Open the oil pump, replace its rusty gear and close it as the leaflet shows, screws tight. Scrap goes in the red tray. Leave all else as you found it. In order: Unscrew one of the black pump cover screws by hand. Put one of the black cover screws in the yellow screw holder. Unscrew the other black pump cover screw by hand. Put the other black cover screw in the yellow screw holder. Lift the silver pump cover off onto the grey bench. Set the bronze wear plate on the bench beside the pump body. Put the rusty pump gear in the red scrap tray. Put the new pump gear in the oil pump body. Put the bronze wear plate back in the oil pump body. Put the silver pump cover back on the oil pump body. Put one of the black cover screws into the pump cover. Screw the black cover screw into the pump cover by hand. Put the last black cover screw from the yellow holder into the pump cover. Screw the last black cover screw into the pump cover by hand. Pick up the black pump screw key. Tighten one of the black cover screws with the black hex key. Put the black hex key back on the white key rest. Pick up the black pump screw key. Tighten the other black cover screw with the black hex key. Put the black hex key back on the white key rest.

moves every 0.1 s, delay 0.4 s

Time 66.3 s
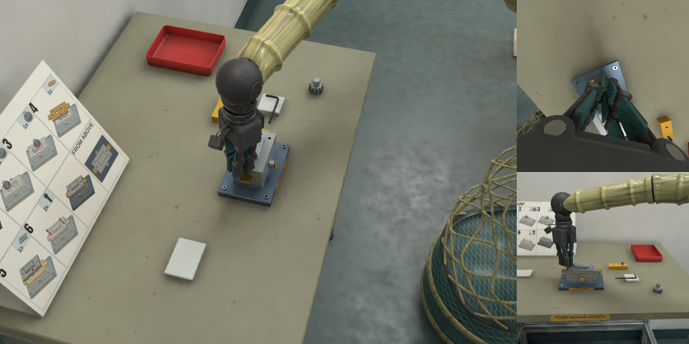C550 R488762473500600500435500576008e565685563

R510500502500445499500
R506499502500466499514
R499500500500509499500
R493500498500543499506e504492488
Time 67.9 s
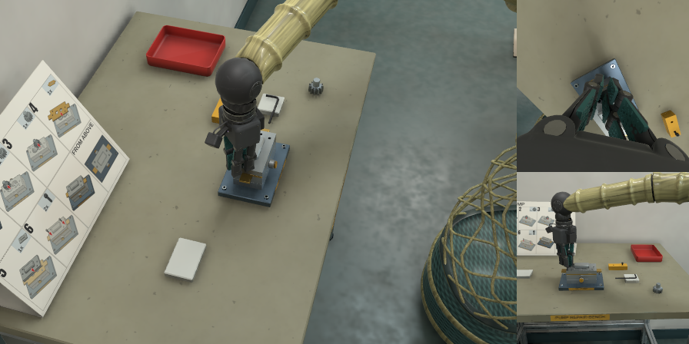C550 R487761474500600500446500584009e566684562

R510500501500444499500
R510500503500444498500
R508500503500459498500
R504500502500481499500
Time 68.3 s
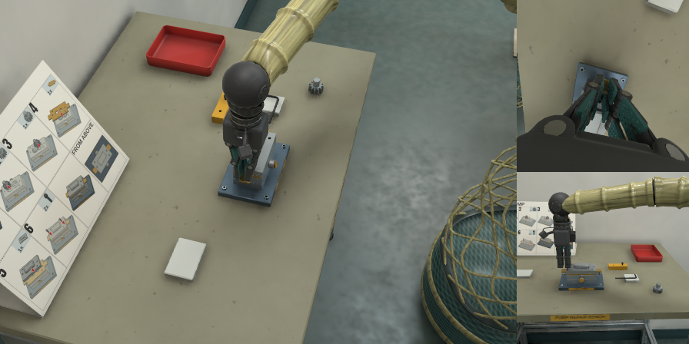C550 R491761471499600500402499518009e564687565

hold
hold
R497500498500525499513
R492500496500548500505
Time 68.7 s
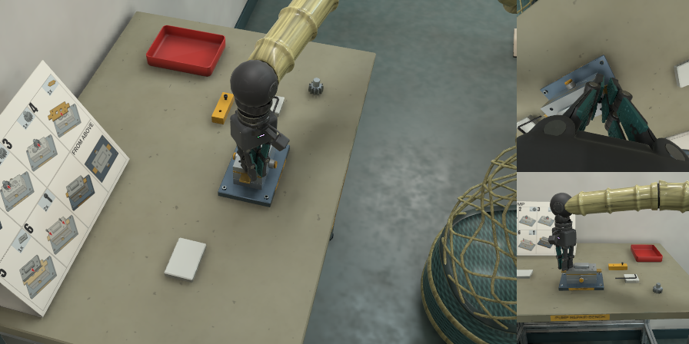C550 R494761472500600499416499445009e562691571

R490500497500556500500e505489485
R490500499500556500500
R491499502500556500500
R491499504500556501500
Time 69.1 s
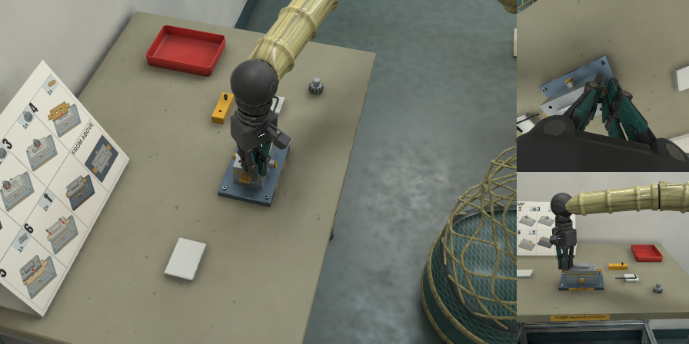C550 R494761472500600499412500453014e562691570

R492499506500556501500
R493499507500556500486e507488493
R497499504500527500500e504493497
R503499497500481500500e499503502
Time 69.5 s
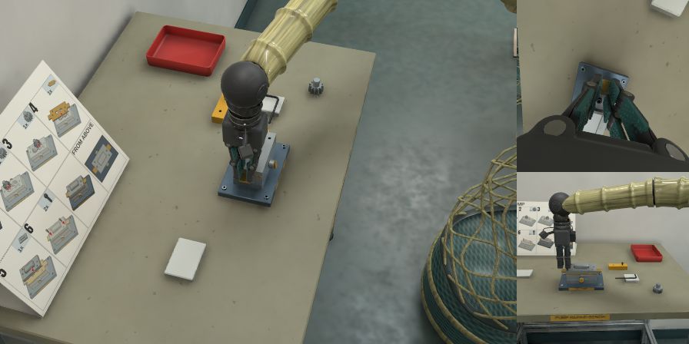C550 R490762472500600500407500535014e564687565

R506500494500452500500
R509500494500444500500
R510500496500444500500
R510500499500443499500
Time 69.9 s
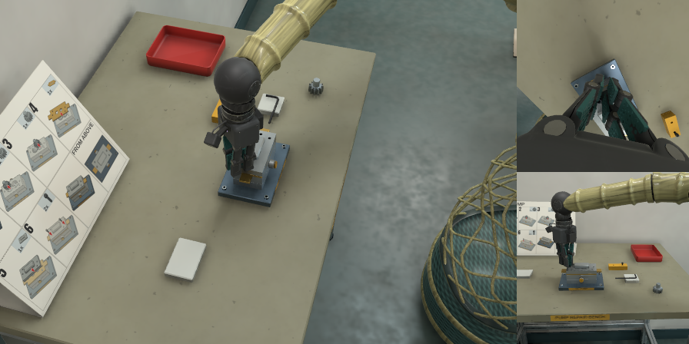C550 R487761474500600500450500586008e566684562

R511500501500443499500
R510500503500444499500e496507513
R507500503500458498514
R500500501500501498500
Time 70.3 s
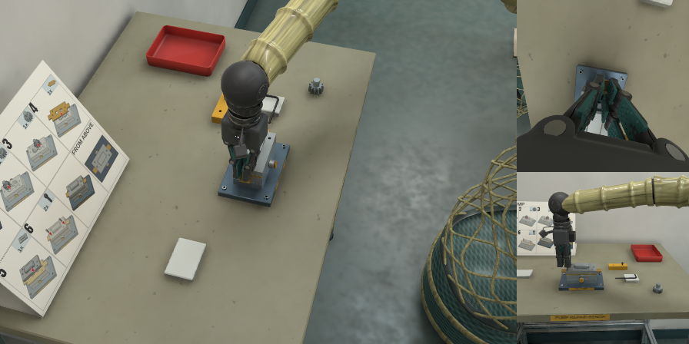C550 R490761471499600500404499527008e564687565

R493501498500539499503
R491500498500554500500
R491499500500556500500
R491499503500556500500
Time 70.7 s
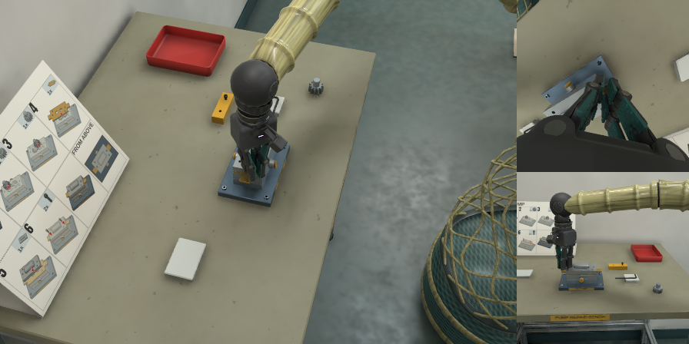C550 R494761472499600499412499452011e562690570

R491500504500557500500e506488489
R492500505500557500500
R494499506500553501486
R498499503500518501500
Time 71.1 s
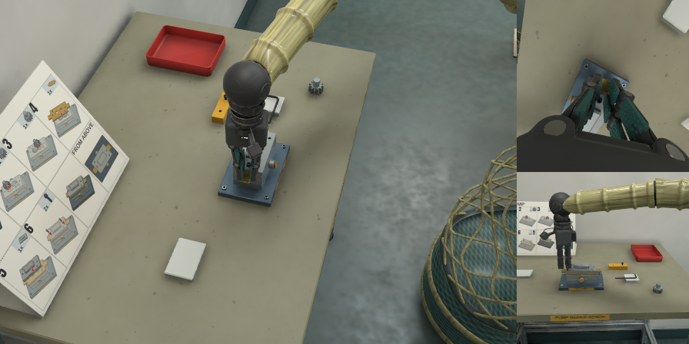C550 R491761472500600499402500519014e564688566

R504500497500473500500
R507500494501449500500
R509500495500443500500
R510500497500443499500
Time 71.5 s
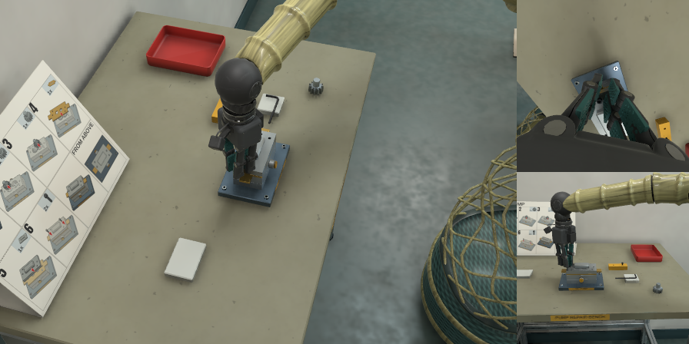C550 R487761474500600500448500586014e566684562

R510500499500443499500e496508510
R510500501500443499500
R510500503500443499500
R506500503500464499513
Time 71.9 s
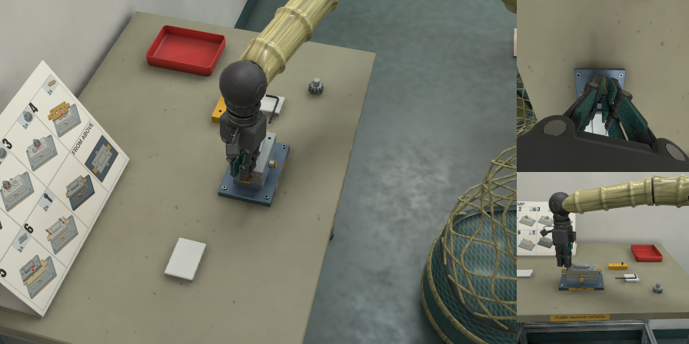C550 R489761472499600500410499543009e564687564

R498500500500509499500
R493500498500543499505
R491500498500555499500
R490499501500556500500e505490487
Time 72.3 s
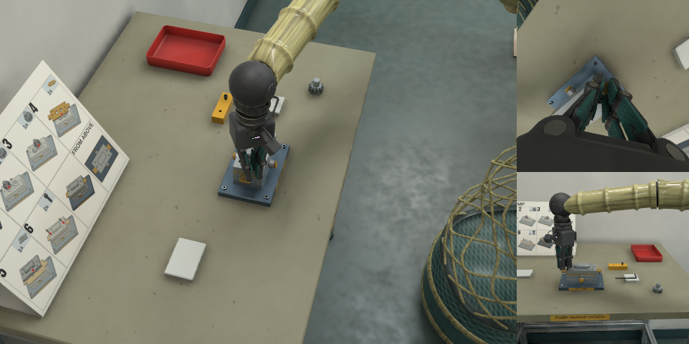C550 R494761472499600499408499460009e563690570

R490499503500556500500e506488488
R491499504500556501500
R493500506500556501500
R494499507500548500486
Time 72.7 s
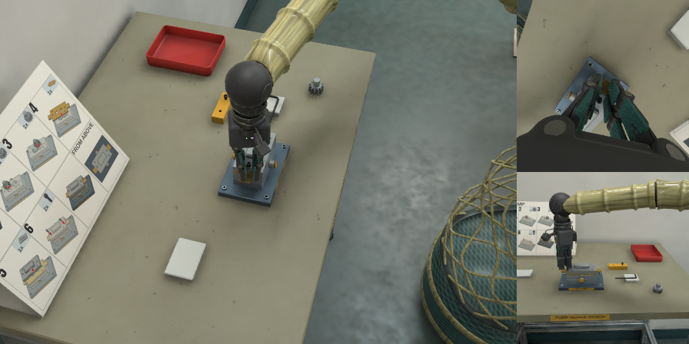C550 R491761471500600499400500502014e563689567

R499499502500509500500
R505500495500467500500
R507500494500447500500
R509500495500443500500
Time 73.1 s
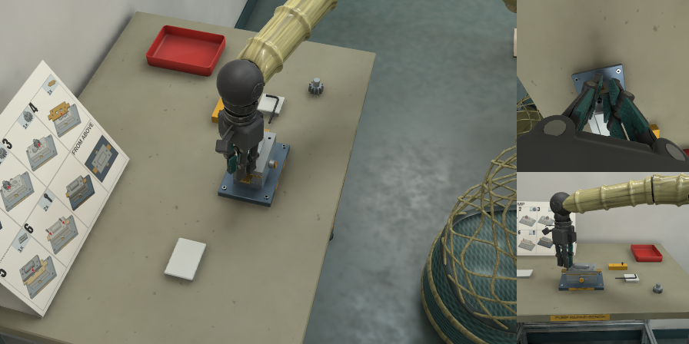C550 R487761473499600500436500577014e566685563

R510500497500443500500e496507509
R511500499500443499500e496507510
R510500501500443499500e495509512
R510500503500444499500
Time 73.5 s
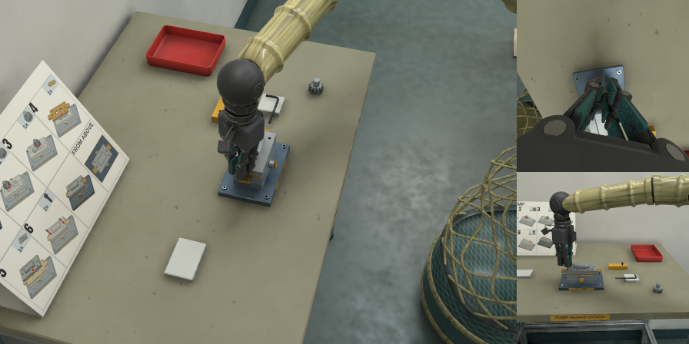C550 R489761472500600500418500557008e565686564

R507500504500459499500
R503500502501481499500
R501500501501495499500
hold
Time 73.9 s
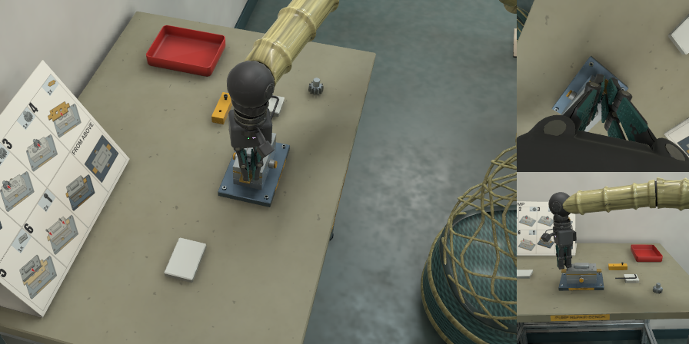C550 R493761471499600500403499476008e563689568

R500500500500501500514
R498500499500515500500
R494500498500538500500
R491500497500552500494
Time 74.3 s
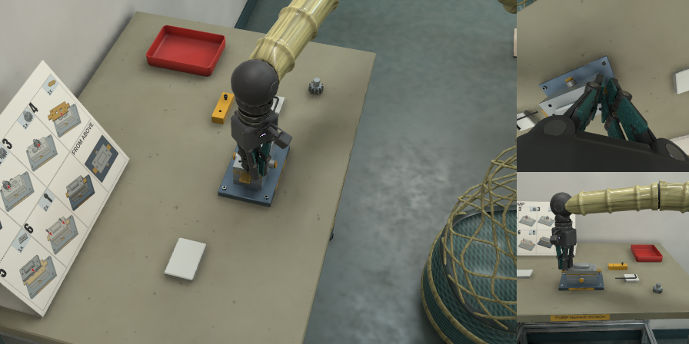C550 R495761472500600500419500442008e562691571

R491500498500556500500
R491500501500556500500e505490488
R490499504500556501500e506488490
R491498505500556501500e506488493
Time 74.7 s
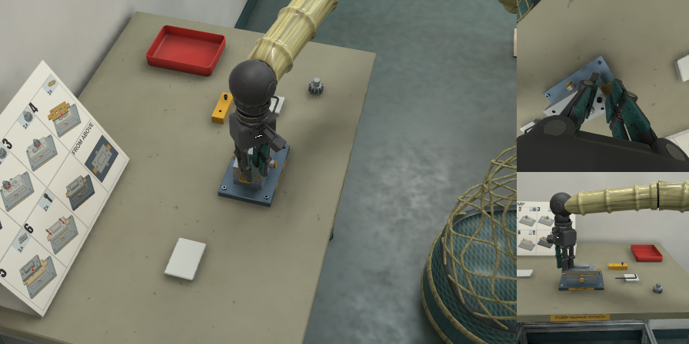C550 R493761472500600500406500465022e562691569

R493500507500556501500e505489494
R495500506500542501486e504491497
R501499500500499500500e500500501
R504499495500461500500e496507504
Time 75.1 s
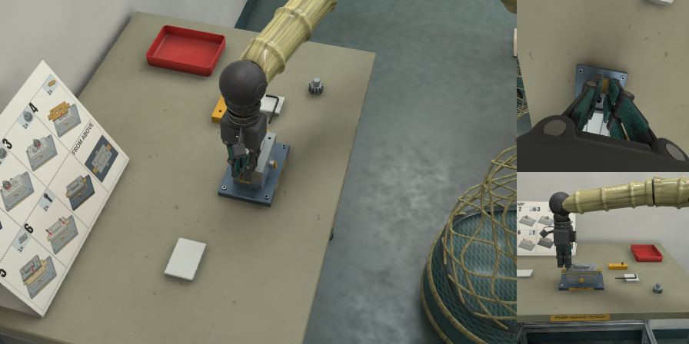C550 R489761472500600500412500547014e564687564

R507499494500446500500e495510506
R509499495500444500500e495510508
R510499497500444499500e495510510
R510499499500444499500e495509511
